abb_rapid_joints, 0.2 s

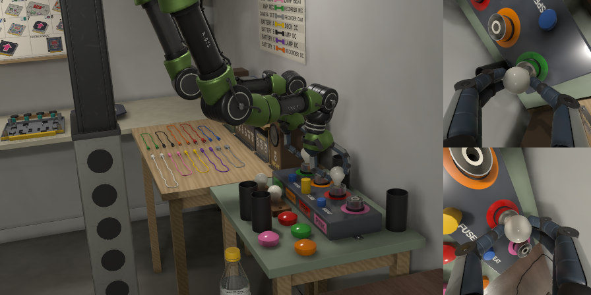R joints -22 15 73 7 -97 41, 562 -56 126, 45 -15 -88, 84 -28 47, 36, tips 0 -27 145, 12 25 146, -12 26 146. L joints -3 11 79 -7 -99 -42, 564 165 127, 34 -34 -88, -63 61 -48, 36, tips 0 28 145, 12 -26 146, -12 -25 147. Torso joints 815. Base. Camera -149 -1471 713, 24 92 -30, 96 -27 -6
T_ROB_R: MoveAbsJ [-22.2,14.9,73.3,7.5,-97.2,41.0], vmax, fine, tool0;
T_ROB_R: g_MoveTo 35.5;
T_ROB_R: Set_thumb [0.0,-27.2,145.3];
T_ROB_R: Set_index [11.5,25.0,146.2];
T_ROB_R: Set_middle [-11.5,25.8,146.4];
T_ROB_L: MoveAbsJ [-3.1,11.1,78.7,-7.4,-98.5,-41.7], vmax, fine, tool0;
T_ROB_L: g_MoveTo 36.1;
T_ROB_L: Set_thumb [0.0,27.6,145.1];
T_ROB_L: Set_index [11.5,-26.2,146.3];
T_ROB_L: Set_middle [-11.5,-25.0,146.6];
Set_torso [815.3];
Set_base [0.0,0.0,0.0];

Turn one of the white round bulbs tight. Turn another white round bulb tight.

T_ROB_R: MoveAbsJ [-23.7,18.8,67.9,11.7,-88.8,77.7], vmax, fine, tool0;
T_ROB_R: g_MoveTo 21.0;
T_ROB_R: Set_thumb [0.0,-18.9,143.3];
T_ROB_R: Set_index [11.5,19.3,144.6];
T_ROB_R: Set_middle [-11.5,19.2,145.2];
T_ROB_L: MoveAbsJ [-1.6,15.1,73.3,-11.6,-90.7,-78.5], vmax, fine, tool0;
T_ROB_L: g_MoveTo 21.0;
T_ROB_L: Set_thumb [0.0,19.5,143.3];
T_ROB_L: Set_index [11.5,-20.5,145.2];
T_ROB_L: Set_middle [-11.5,-19.8,145.3];
Set_base [-0.1,0.0,0.0];
